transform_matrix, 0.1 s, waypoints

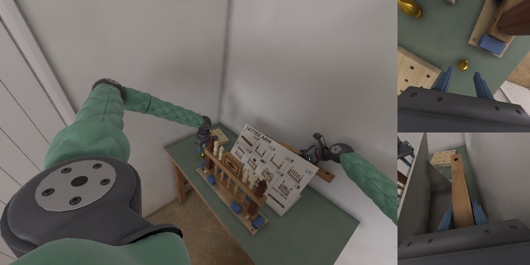R 921 194 199, 8 76 -64, 99 -11 0, 36. L 666 635 83, -1 0 -100, -100 -5 1, 48. Base. Camera 124 72 837, 52 59 -62, 74 -67 0
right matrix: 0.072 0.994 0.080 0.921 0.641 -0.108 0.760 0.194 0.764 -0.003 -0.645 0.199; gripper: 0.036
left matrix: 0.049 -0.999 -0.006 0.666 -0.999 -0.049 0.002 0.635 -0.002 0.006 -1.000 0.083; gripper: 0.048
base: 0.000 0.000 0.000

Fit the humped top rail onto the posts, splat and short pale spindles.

right matrix: 0.065 0.995 0.078 0.922 0.638 -0.102 0.763 0.194 0.767 0.000 -0.642 0.303; gripper: 0.026
left matrix: 0.049 -0.999 -0.005 0.666 -0.999 -0.049 0.002 0.634 -0.002 0.005 -1.000 0.083
